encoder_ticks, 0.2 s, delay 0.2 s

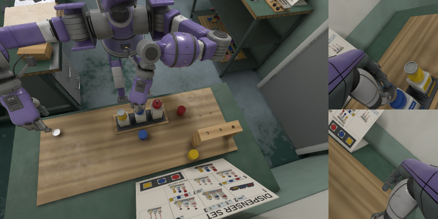R joints 150 77 -90 112 90 -79 26, 489 -316 239, 0 1 -100, 98 18 0, 32, tips 15 15 124, 15 79 125, 7 44 74, -10 40 66. L joints 132 34 -79 121 74 -80 58, 467 -1 184, 0 0 -100, -87 50 1, 9, tips 15 -36 123, 23 -59 125, 6 -60 125, -10 -40 65. Torso joints 347. Base. Camera 767 -14 766, -39 17 -90, 26 96 7
3753,2930,1026,3324,3077,1146,2347,32,15,15,124,15,79,125,7,44,74,-10,40,66,3547,2438,1152,3421,2895,1133,2712,9,15,-36,123,23,-59,125,6,-60,125,-10,-40,65,347,0,0,2048

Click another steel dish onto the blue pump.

3753,2929,1026,3324,3077,1146,2347,32,15,15,124,15,79,125,7,44,74,-10,40,66,3534,2440,1145,3428,2878,1139,2717,0,16,-43,122,23,-54,124,6,-54,124,-10,-40,65,347,0,0,2048
